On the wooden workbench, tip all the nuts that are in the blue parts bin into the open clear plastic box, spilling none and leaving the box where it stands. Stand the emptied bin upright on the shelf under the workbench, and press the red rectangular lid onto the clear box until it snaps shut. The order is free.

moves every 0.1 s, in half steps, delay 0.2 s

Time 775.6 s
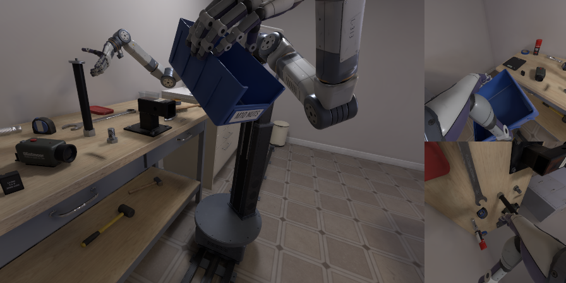C522 R350517506415525453550565443096t515473614i521621615m504621616r487622612l471618591e435533573 L504495347464587533575507566096t516520620i521387620m504390624r488389620l473399604e577522378

R480534525489526472500e502506489
R480534525490526473500e501506487
R482536524491526472500
R482534524491528472500
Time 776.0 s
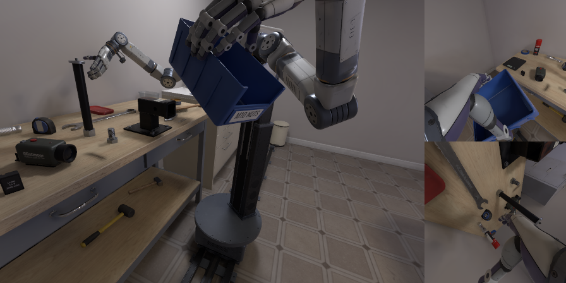C522 R346524511414539466550549429096t515473614i521621615m504621616r487622612l471618591e435534571 L504495347464587533575507566096t516520620i521387620m504390624r488389620l473399604e577522378

R484532523491528472500
R485532524490528473500
R485534524490528473500
R487536523489528472500
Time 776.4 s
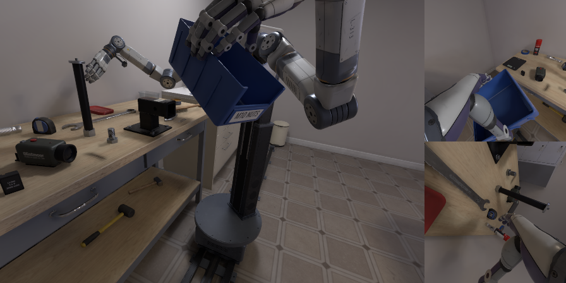C522 R343532516418554480544535417096t515473614i521621615m504621616r487622612l471618591e434534570 L504495347464587533575507566096t516520620i521387620m504390624r488389620l473399604e577522378

R488534522491528472500
R490534521491528472500
R490534521491528472500
R490534521490528473500
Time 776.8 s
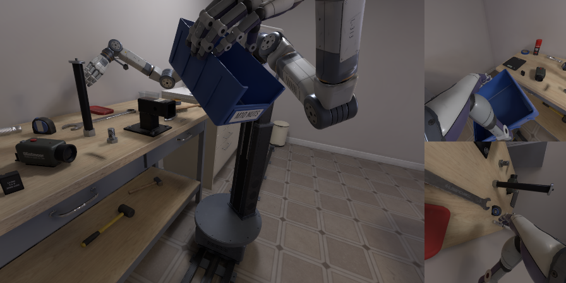C522 R340539522427568491532521408096t515473614i521621615m504621616r487622612l471618591e434534569 L504495347464587533575507566096t516520620i521387620m504390624r488389620l473399604e577522378

R491532523491528475500
R494534520491528475500
R494534520491528472500
R496534519491530472500
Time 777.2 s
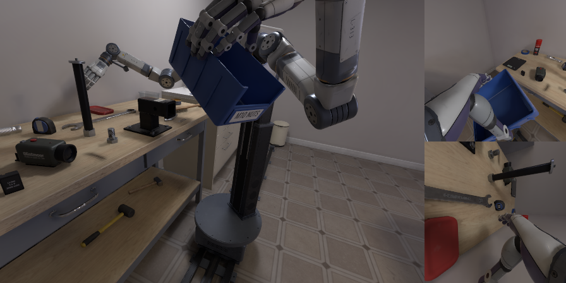C522 R339547526440580498516510402096t515473614i521621615m504621616r487622612l471618591e433533568 L504495347464587533575507566096t516520620i521387620m504390624r488389620l473399604e577522378

R496534519492530474500e497500488
R496536519491528475500
R496534519491528475500
R495534522492528474500
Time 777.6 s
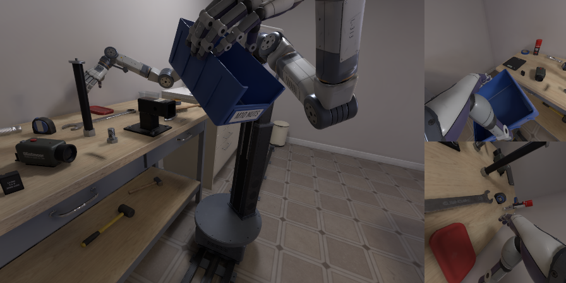C522 R339555530457590504496502400096t515473614i521621615m504621616r487622612l471618591e433533566 L504495347464587533575507566096t516520620i521387620m504390624r488389620l473399604e577522378

R495536522492530474500
R495534522492528474500 Li499523506m502517502
R496530519492526477500
R497526517492522481500
